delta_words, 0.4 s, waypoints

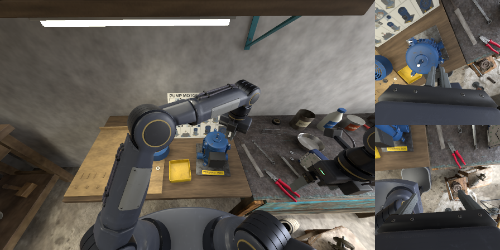R 372 404 133, 0 100 0, 100 0 3, 104. L 185 457 363, 1 100 0, 85 0 -53, 10. Base. Camera 1575, 0 73 69, 100 0 0

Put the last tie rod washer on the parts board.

R right 0 L left 162 down 20 away 33 ccw 11 tipleft 1 close 10 B500500500
